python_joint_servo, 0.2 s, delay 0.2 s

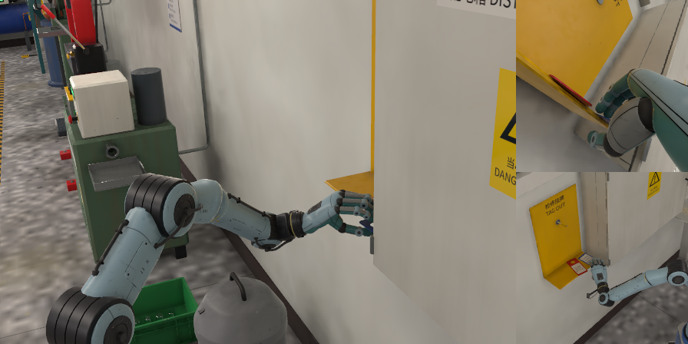R joints 6 -3 52 79 66 -84 -48, 893 -303 -6, 22 -90 -38, 9 -37 92, 34, tips 18 29 148, 25 81 148, 5 81 148, -15 83 145, -33 86 130. Camera -407 -640 693, 83 40 -39, 41 -91 -6
arm.servo_j([0.099, -0.049, 0.906, 1.381, 1.159, -1.470, -0.842])
arm.gripper.move(0.034)
arm.move_thumb(0.018, 0.029, 0.148)
arm.move_index(0.025, 0.081, 0.148)
arm.move_middle(0.005, 0.081, 0.148)
arm.move_ring(-0.015, 0.083, 0.145)
arm.move_little(-0.033, 0.086, 0.130)

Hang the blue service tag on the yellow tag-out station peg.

arm.servo_j([0.073, 0.026, 0.924, 1.328, 1.139, -1.727, -0.865])
arm.gripper.move(0.035)
arm.move_index(0.025, 0.083, 0.149)
arm.move_middle(0.005, 0.083, 0.149)
arm.move_ring(-0.015, 0.084, 0.145)
